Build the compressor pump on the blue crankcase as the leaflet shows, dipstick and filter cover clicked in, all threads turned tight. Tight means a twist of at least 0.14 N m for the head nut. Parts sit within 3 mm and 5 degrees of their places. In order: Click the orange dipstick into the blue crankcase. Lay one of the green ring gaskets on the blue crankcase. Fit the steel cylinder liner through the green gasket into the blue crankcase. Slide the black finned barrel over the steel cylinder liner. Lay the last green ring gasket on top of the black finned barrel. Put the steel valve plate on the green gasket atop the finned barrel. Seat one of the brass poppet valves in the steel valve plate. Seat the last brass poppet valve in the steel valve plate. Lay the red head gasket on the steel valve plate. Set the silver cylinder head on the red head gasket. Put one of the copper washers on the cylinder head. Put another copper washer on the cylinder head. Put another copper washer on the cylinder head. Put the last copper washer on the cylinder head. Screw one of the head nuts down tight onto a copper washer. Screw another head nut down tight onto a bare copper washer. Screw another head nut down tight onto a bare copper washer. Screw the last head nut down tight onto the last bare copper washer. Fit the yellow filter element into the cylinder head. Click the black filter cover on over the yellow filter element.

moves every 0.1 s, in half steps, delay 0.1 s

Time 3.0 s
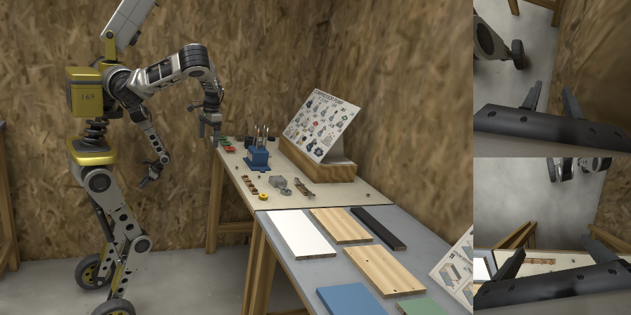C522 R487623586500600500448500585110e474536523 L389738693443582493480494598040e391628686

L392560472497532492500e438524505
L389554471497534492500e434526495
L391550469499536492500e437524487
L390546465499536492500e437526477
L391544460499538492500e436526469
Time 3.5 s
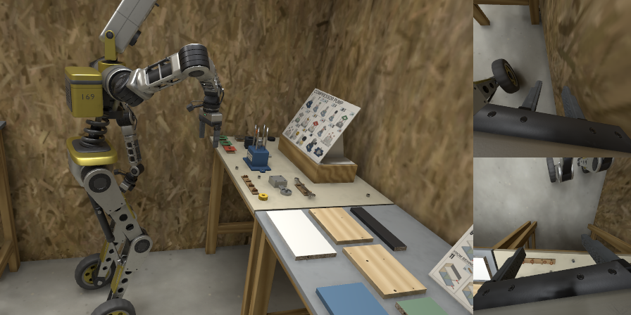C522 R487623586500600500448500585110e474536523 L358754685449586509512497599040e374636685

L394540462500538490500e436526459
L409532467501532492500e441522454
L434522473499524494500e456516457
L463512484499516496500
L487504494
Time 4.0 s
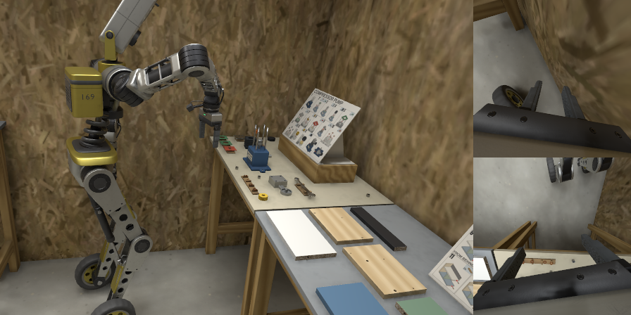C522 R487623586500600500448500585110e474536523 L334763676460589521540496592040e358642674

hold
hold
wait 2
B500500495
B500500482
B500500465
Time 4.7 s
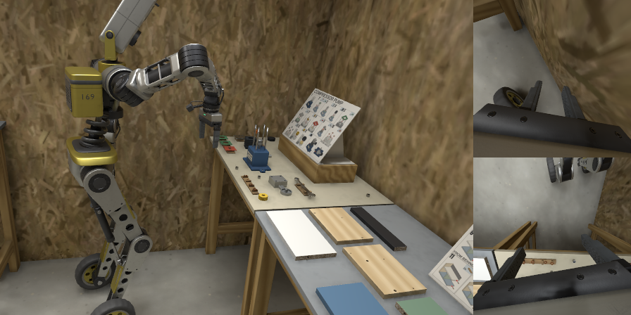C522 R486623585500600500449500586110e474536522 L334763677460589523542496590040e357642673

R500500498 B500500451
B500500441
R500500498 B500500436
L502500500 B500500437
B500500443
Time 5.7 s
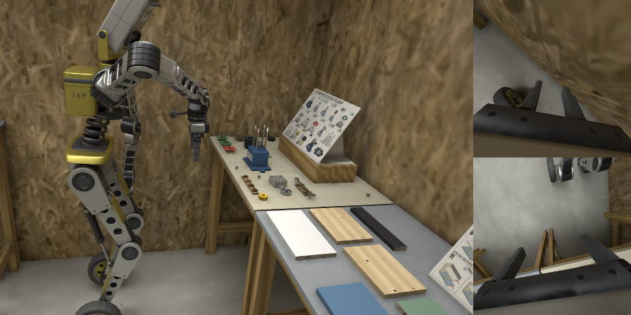C522 R477623549500600500480500598110e443536494 L363763686470589534570496572040e384642675

B507500519
R502500500 B510500527
L500500500 B512500535
L498500500 B515501542
B517501549
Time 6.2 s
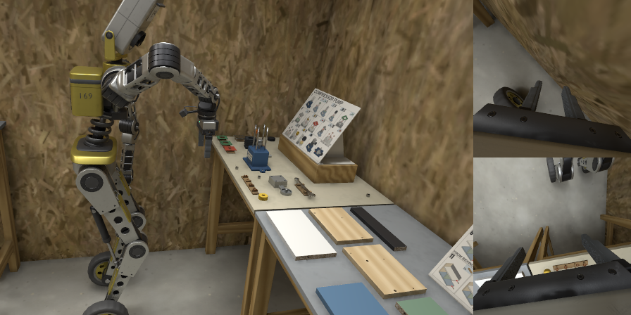C522 R486623561500600500470500596110e456536501 L359763685467589531562496578040e381642676

B519501555
R500500502 B521501561
B523501566
B525502571
B526502575
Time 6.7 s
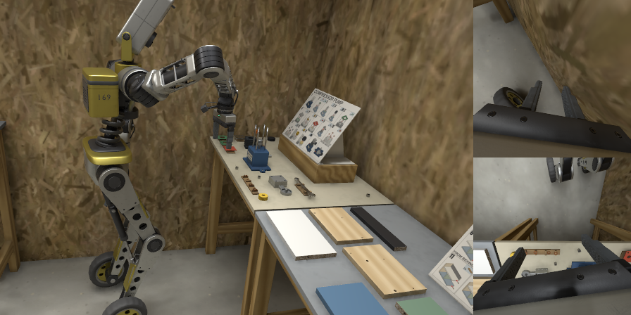C522 R502623591500600500449500586110e485536524 L350763682460589523542496590040e374642678

B527502577
B528502579
B528502580
B528502581
B528502580
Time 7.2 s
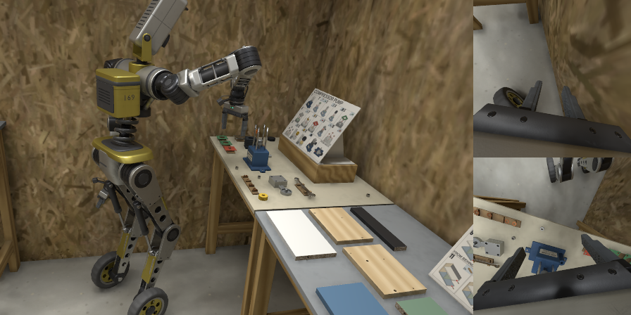C522 R512623634500600500426500567110e516536565 L339763676455589510513496599040e364642679

B527502578
B526502575
B525502572
B524502569
B522501564
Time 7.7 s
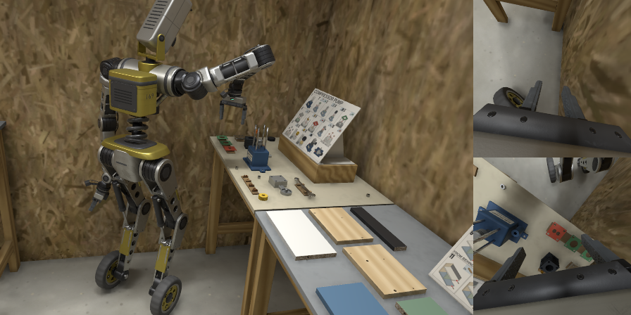C522 R509623677500600500409500542110e533536613 L332763666455589496484496599040e354642676

B520501558
B518501552
B516501545
B513500538
B510500530
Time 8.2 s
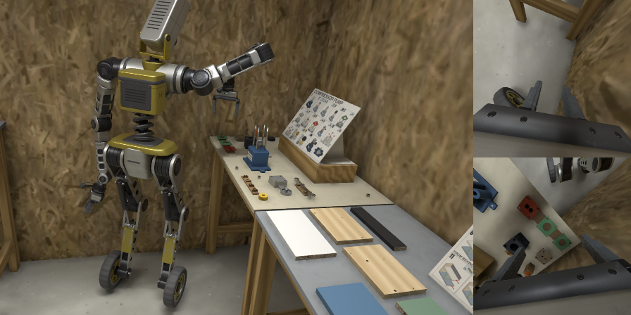C522 R499623705500600500403500523110e536536650 L328763658456589487464496593040e348642673

R502500498 B508500522
B505500514
L500500502
hold
hold
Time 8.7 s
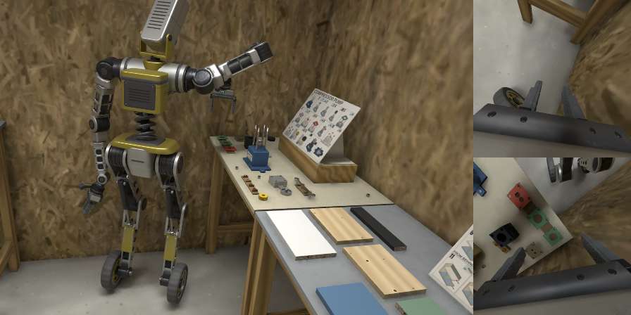C522 R496623713500600500401500517110e535536662 L327763656457589485459496591040e346642671

R500500500
hold
hold
R509496492498480500460
R520494486498458500460
R531504492498434500460
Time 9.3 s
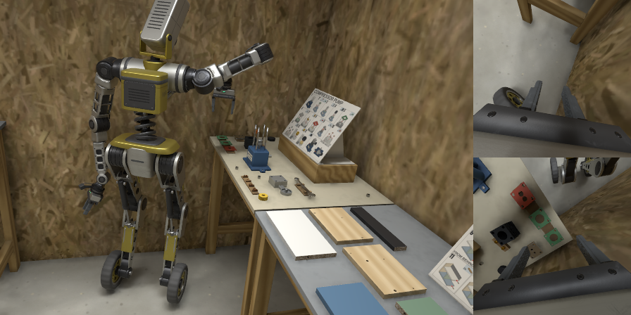C522 R497623712500600499401500511092e536537660 L327763656457589485459496591040e346642671

R538518506496414499464
R542528517493402497500
R543532523495398497500
R543534527497398494500
R544534529497398494500
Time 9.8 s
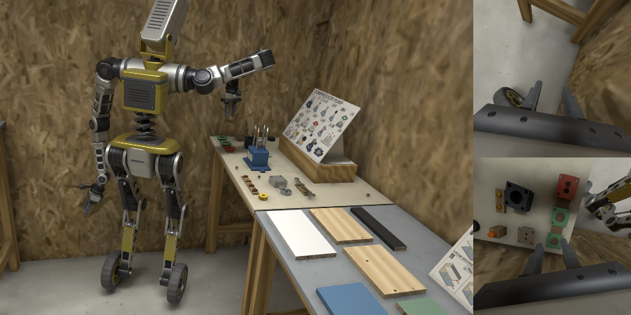C522 R508629715503600496430500428034e539543660 L327763656457589485459496591040e346642671

R544534531497398494500
R544536531499398494500
R546534532501398492500
R549532534502398489500
R551528536506400489500
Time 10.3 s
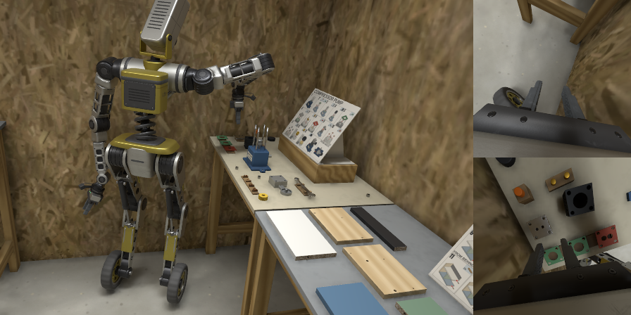C522 R521638723511599502521500402034e540548664 L327763656457589485459496591040e346642671

R555524537508402488500
R564514539514408485500
R570504542521416482500
R578488541529434481500e524534441
R578478537535450482500
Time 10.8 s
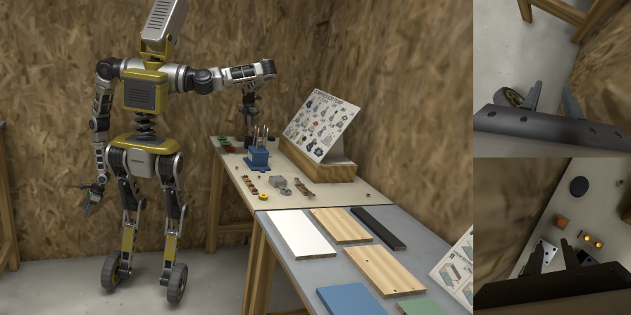C522 R536643733514596523585501447034e543554660 L327763656457589485459496591040e346642671

R551488524530464487500
R520504511519476493500
R505506503510488498500e502504489
hold
hold
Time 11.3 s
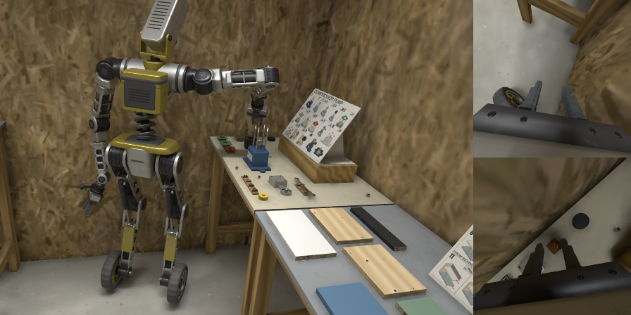C522 R548641739512587548597500476034e547560648 L327763656457589485459496591040e346642671

R500502500
R500506500
R498528500e496492521
R498548498e493490532
R500550498e492492536
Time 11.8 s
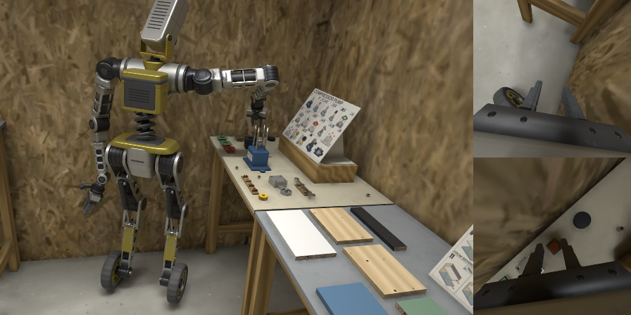C522 R548645739512587548597500475034e546559650 L328763656457589485459496591040e346642671

R500538498e492494534
R500520500e495496519
hold
hold
hold
R500500500500500498466
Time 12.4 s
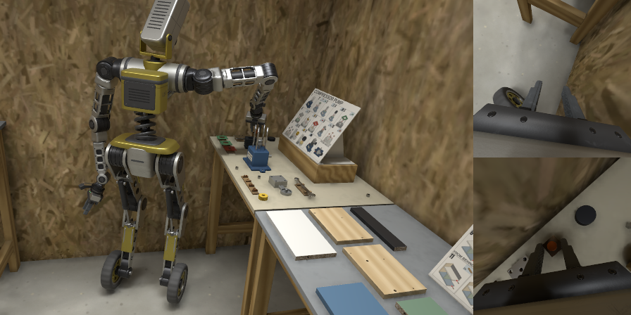C522 R548652738512587548597500475034e545558657 L327763656457589485459496591040e346642671

hold
R498500500500500500500
hold
R500486500
R500460500
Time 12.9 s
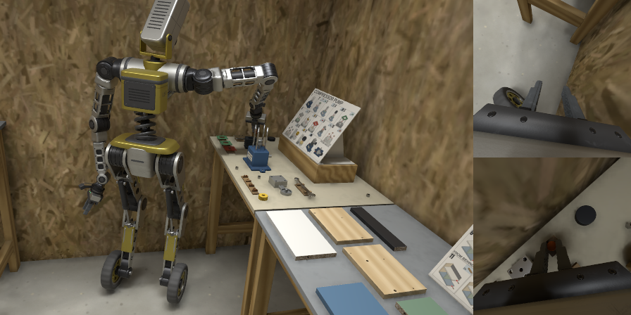C522 R547652738513587548597500475016e545558657 L327763656457589485459496591040e346642671

R500442498500502500500
R501438496
R502444486498514500500
R498454468498532500500
R499462449500548500500
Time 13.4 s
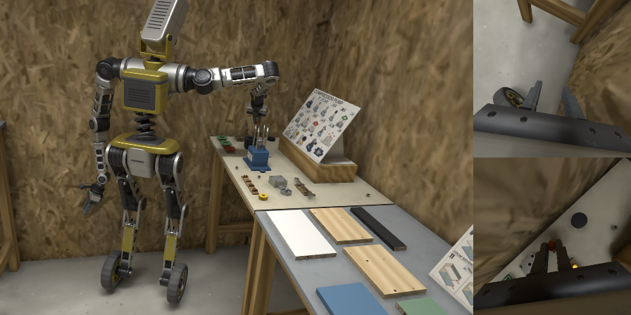C522 R548638737515587547596500470016e546554648 L327763656457589485459496591040e346642671

R499464437500560500500e509530446
R500470431500566500500
R499482427500568500500
R497492427500570498500
R497500425498570498500
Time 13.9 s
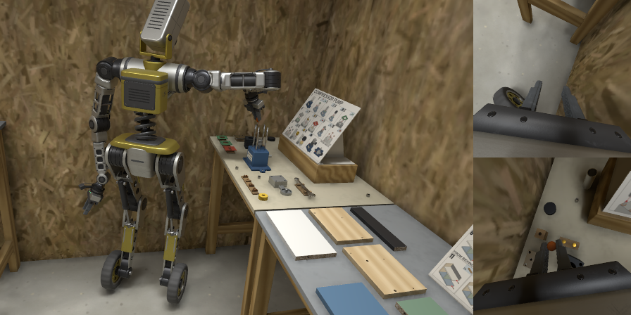C522 R547629720537587533566501425016e547562635 L327763656457589485459496591040e346642671

R497504423498568500500
R495508424500568500500
R492510422500568500500
R492510422498568500500e500504498
R491510424498568500500e498472502
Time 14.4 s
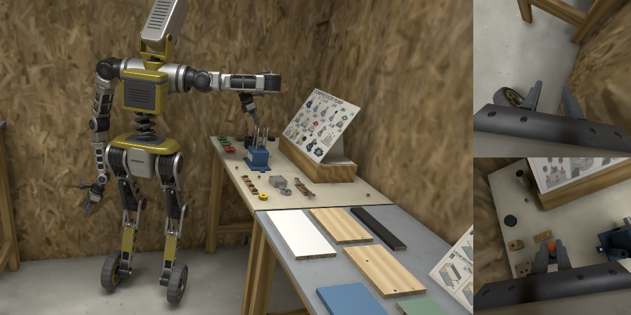C522 R545630699550587504507501400016e548565634 L327763656457589485459496591040e346642671

R490510422498568500500e496462501
R488508423498568500500e495468495
R489508425498566500500e493468493
R487510427498566500500e491462494
R485508427500568500500e488456488
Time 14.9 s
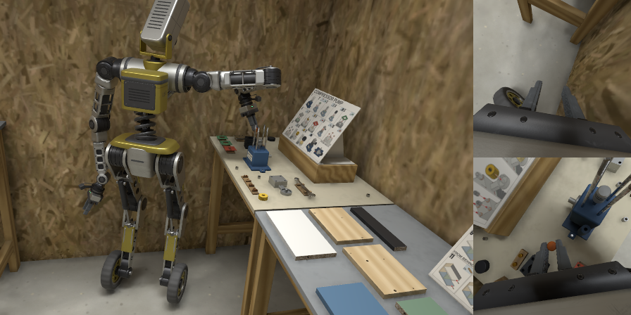C522 R542633678542587473445500416016e546557633 L328763656457589485459496591040e346643671

R486508429500566500500e487454482
R484508432500564500500e483452485
R486506444500556500500e484460489
R489504459500540500500e488474488
R494502475500524500500
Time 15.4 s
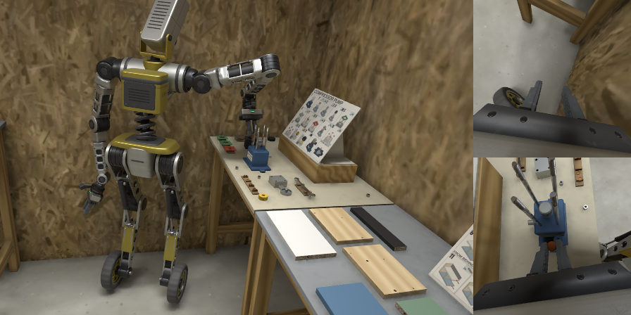C522 R537635660519587454407500463016e542545629 L327763656457589485459496591040e346642671

hold
R500500498498502500500
hold
hold
R500506500
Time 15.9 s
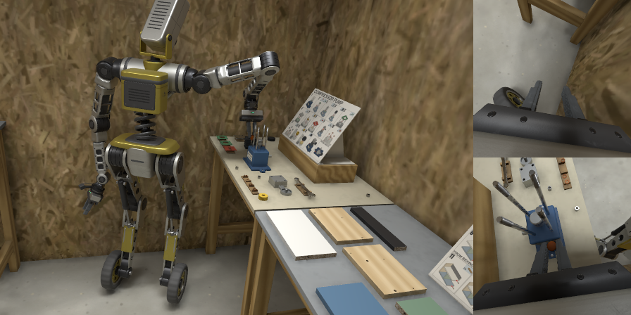C522 R536635657513586451404500474016e541543628 L327763656457589485459496591040e346642671

R500514502
R500516502
R500516500
R500516500
R500520500
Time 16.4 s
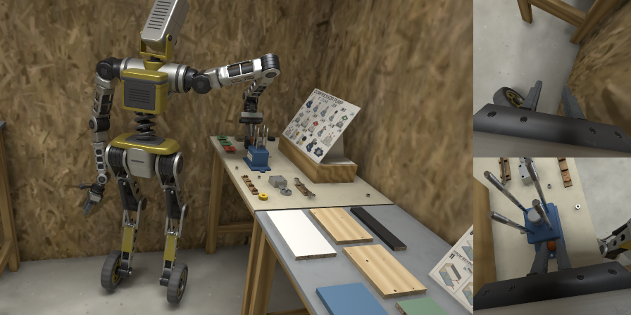C522 R536639657513586451404500473016e543546629 L327763656457589485459496591040e346642671

R500532500
R500544500
R500542500
R500532500
R500522500502500500500
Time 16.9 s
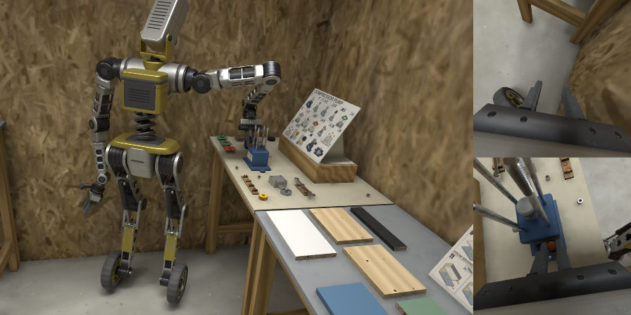C522 R536648657513586451404500473016e545554631 L327763656457589485459496591040e346642671

R500514502
R500506502
R500498502
hold
R500496502
